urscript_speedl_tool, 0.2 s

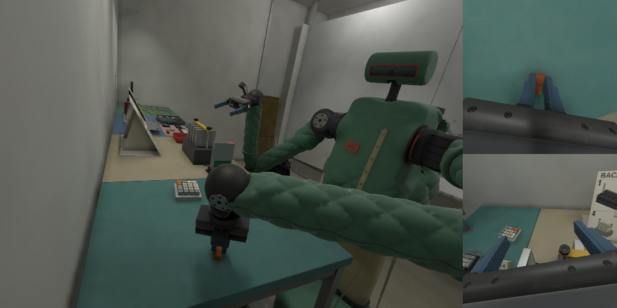R -19 96 1053, -73 35 -59, -66 -12 74, 110. L 27 368 445, 3 93 35, 100 0 -9, 15. Base. Camera 391, 4 28 96, 99 -15 0

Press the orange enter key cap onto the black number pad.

speedl(in_tool([0.000, 0.000, 0.000, 0.00, 0.00, 0.00]), a=5) # right
rq_move(0) # right
speedl(in_tool([0.005, 0.003, -0.004, 0.01, 0.00, -0.04]), a=5) # left
rq_move(230) # left
set_base([0.000, 0.000, 0.00])
